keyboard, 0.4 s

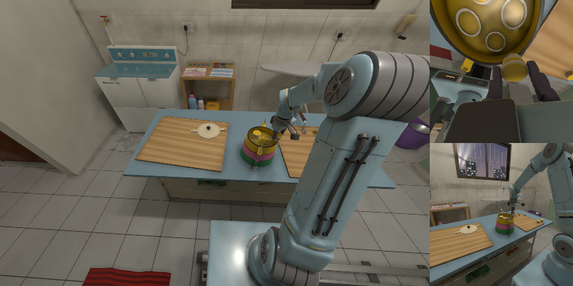R 283 477 478, 0 100 0, 87 0 49, 40. Base. Camera 675, 0 74 67, 100 0 0

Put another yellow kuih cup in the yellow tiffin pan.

> a29 f42 x3
